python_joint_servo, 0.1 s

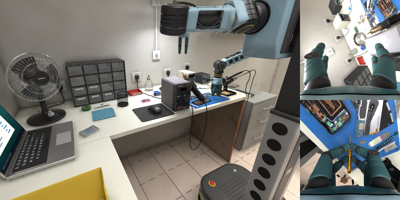R joints 59 30 -99 92 61 -68 101, 404 -101 792, 0 -1 -100, 85 -52 0, 0, tips 19 -6 129, 19 5 129, -19 9 131, -19 -11 131. L joints 61 84 -48 135 -94 59 -164, 456 200 1168, 55 -42 -72, -58 44 -69, 112, tips 19 66 131, 19 -66 131, -19 -66 131, -19 66 131. Torso joints 785. Base. Camera -353 844 1214, 82 -41 -39, -46 -89 -2
right.servo_j([1.029, 0.529, -1.725, 1.600, 1.057, -1.191, 1.763])
right.gripper.move(0.000)
right.move_thumb(0.019, -0.006, 0.129)
right.move_index(0.019, 0.005, 0.129)
right.move_middle(-0.019, 0.009, 0.131)
right.move_ring(-0.019, -0.011, 0.131)
left.servo_j([1.065, 1.459, -0.838, 2.361, -1.637, 1.031, -2.864])
left.gripper.move(0.112)
left.move_thumb(0.019, 0.066, 0.131)
left.move_index(0.019, -0.066, 0.131)
left.move_middle(-0.019, -0.066, 0.131)
left.move_ring(-0.019, 0.066, 0.131)
torso.move(0.785)
base.move(0.000, 0.000, 0.000)

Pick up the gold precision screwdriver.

right.move_thumb(0.019, 0.002, 0.124)
right.move_index(0.019, -0.008, 0.121)
right.move_middle(-0.019, -0.010, 0.121)
right.move_ring(-0.019, 0.008, 0.121)
